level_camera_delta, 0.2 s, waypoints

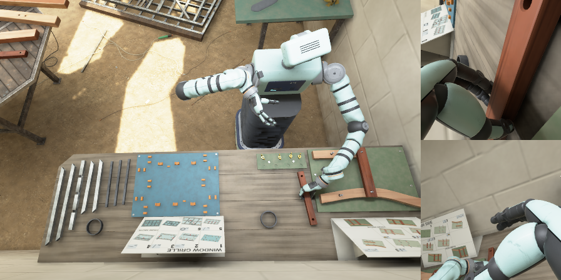R 225 866 446, 91 35 -22, -24 1 -97, 81, tips 13 -10 103, 18 89 104, 3 90 105. L 441 1267 155, 6 84 -54, 100 0 10, 27, tips 13 -17 104, 19 -57 105, 5 -57 105. Base. Camera 2136, -5 93 36, 100 5 0

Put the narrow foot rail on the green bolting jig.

R500500500500500500500 L501477500500500500485t501485497i499508498m500507498 B500500500
